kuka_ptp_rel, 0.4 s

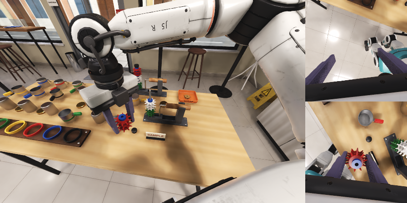R joints 119 13 -101 100 -63 82 54, 378 1 1014, 0 0 -100, 47 -88 0, 53. L joints 21 141 12 102 -32 107 -163, 255 360 1240, 0 0 -100, 0 -100 0, 128. Torso joints 334. Base. Head -19 42. Camera 149 -27 1309, 70 -24 -67, -32 -95 0

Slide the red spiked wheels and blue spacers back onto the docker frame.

R: PTP_REL {A1 3.18, A2 2.62, A3 1.51, A4 -4.33, A5 3.31, A6 5.35, A7 -5.52}
R: GRIP(45.5)
L: PTP_REL {A1 0.04, A2 -0.04, A3 -0.04, A4 0.11, A5 -0.03, A6 -0.06, A7 0.03}
